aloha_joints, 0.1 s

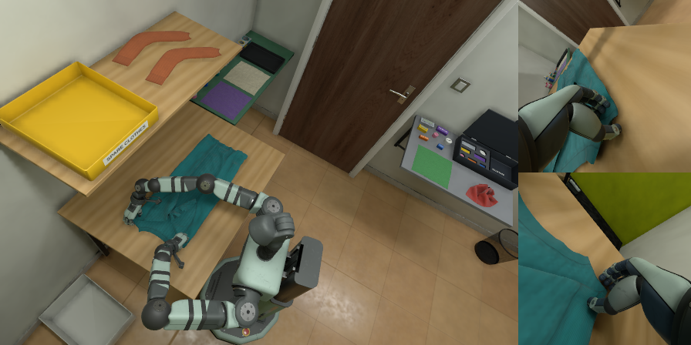R joints 98 7 47 38 20 -51 -94, 650 -65 14, -1 -1 -100, 27 96 -1, 34, tips 13 16 104, 18 62 105, 3 63 105, -11 62 102. L joints 111 23 55 109 19 -20 -99, 400 -17 14, 0 -5 -100, 20 98 -5, 33, tips 13 -17 104, 18 -63 105, 3 -62 105, -11 -62 102. Torso joints 629. Base. Camera 201 387 1429, -2 -55 -83, -95 -26 20
[1.945, 0.409, 0.952, 1.895, 0.332, -0.352, -1.731, 0.41, 0.013, -0.017, 0.104, 0.018, -0.063, 0.105, 0.003, -0.062, 0.105, -0.011, -0.062, 0.102, 1.706, 0.123, 0.823, 0.668, 0.341, -0.899, -1.634, 0.42, 0.013, 0.016, 0.104, 0.018, 0.062, 0.105, 0.003, 0.063, 0.105, -0.011, 0.062, 0.102, 0.629, 0.000, 0.000, 0.000]

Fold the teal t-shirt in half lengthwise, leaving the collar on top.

[1.943, 0.402, 0.950, 1.893, 0.336, -0.348, -1.727, 0.34, 0.013, -0.020, 0.104, 0.018, -0.060, 0.105, 0.003, -0.059, 0.105, -0.011, -0.058, 0.102, 1.699, 0.129, 0.824, 0.668, 0.336, -0.899, -1.637, 0.32, 0.013, 0.017, 0.104, 0.018, 0.060, 0.105, 0.003, 0.061, 0.105, -0.011, 0.059, 0.102, 0.628, 0.000, 0.000, 0.000]
